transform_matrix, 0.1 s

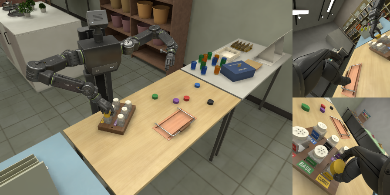R 474 -125 105, -1 -1 -100, 67 74 -1, 38, tips 11 13 104, 20 63 105, 5 63 105, -8 35 48, -18 34 44. L 401 359 252, 38 -33 -86, -66 55 -50, 49, tips 13 -8 105, 20 -70 105, 5 -70 105, -8 -34 55, -17 -32 50. Base. Camera 1409 -393 970, -68 40 -61, 49 87 2
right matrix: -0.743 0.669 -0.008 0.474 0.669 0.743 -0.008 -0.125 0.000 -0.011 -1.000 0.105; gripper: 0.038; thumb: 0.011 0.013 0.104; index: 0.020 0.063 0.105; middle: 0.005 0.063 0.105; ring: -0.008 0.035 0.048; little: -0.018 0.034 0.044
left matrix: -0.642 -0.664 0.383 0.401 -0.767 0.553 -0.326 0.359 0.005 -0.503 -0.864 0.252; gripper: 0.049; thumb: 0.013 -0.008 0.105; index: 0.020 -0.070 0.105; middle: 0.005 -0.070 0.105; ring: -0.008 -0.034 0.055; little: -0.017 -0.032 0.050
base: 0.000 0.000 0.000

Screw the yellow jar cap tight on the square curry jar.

right matrix: -0.407 0.913 0.001 0.475 0.913 0.407 -0.006 -0.126 -0.006 -0.002 -1.000 0.100; gripper: 0.022; thumb: 0.017 0.045 0.095; index: 0.018 0.047 0.102; middle: 0.005 0.045 0.100; ring: -0.008 0.036 0.047
left matrix: -0.642 -0.665 0.382 0.401 -0.767 0.553 -0.325 0.358 0.005 -0.502 -0.865 0.252; middle: 0.005 -0.071 0.106
